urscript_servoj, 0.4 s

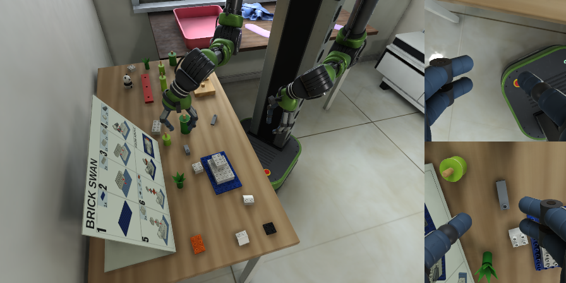R joints -20 19 91 -33 -88 -125, 598 -99 872, 0 1 -100, -76 65 1, 45, tips 0 -31 145, 12 30 147, -12 31 147. L joints 0 -21 126 40 -109 65, 347 143 830, 27 -8 -96, -52 -85 -8, 42, tips 0 30 146, 12 -29 147, -12 -29 147. Torso joints 616. Base. Camera 995 325 1464, -53 -38 -76, -61 80 2
servoj([-0.3407, 0.3285, 1.5909, -0.5769, -1.5308, -2.1846]) # right
rq_move(164) # right
set_thumb([0.000, -0.031, 0.145]) # right
set_index([0.012, 0.030, 0.147]) # right
set_middle([-0.012, 0.031, 0.147]) # right
servoj([0.0006, -0.3634, 2.2077, 0.7013, -1.9092, 1.1331]) # left
rq_move(170) # left
set_thumb([0.000, 0.030, 0.146]) # left
set_index([0.012, -0.029, 0.147]) # left
set_middle([-0.012, -0.029, 0.147]) # left
set_torso([0.616])
set_base([0.000, 0.000, 0.0000])

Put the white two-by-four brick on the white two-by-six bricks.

servoj([-0.1034, 0.2422, 1.6538, -0.5500, -1.4821, -2.2456]) # right
rq_move(163) # right
servoj([-0.0001, -0.3632, 2.2071, 0.7004, -1.9085, 1.1333]) # left
rq_move(169) # left
set_base([0.000, 0.000, -0.0005])
